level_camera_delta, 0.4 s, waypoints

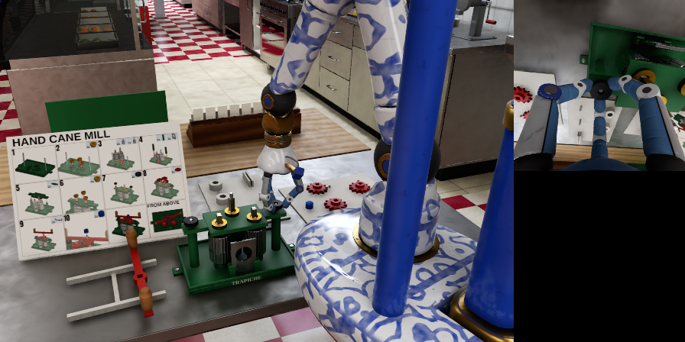R 40 548 939, -1 100 -1, -100 -1 6, 23, tips 0 -19 145, 19 11 146, -16 10 145. Base. Camera 689, -1 44 90, 100 1 0

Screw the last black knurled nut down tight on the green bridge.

R500501498500609500485t501520490i469484478m528487481 B500500500
